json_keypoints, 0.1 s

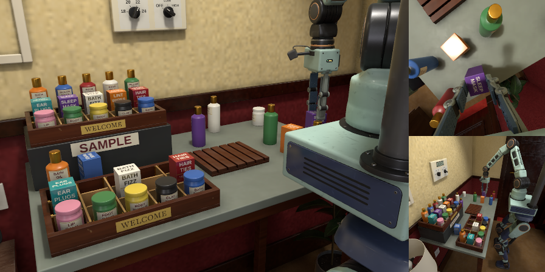R 402 -232 917, 0 0 -100, 95 -32 0, 42. Base. Camera -311 536 1192, 83 -45 -33, -48 -88 -2
{"arm": {"points": [401.7, -231.4, 1037.1, 372.2, -222.1, 917.1, 430.9, -241.7, 917.1]}, "base": [0.0, 0.0, 0.000]}

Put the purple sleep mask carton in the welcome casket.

{"arm": {"points": [405.3, -217.5, 1089.5, 377.0, -209.0, 969.5, 433.4, -227.2, 969.6]}, "base": [-0.1, -0.1, 0.000]}
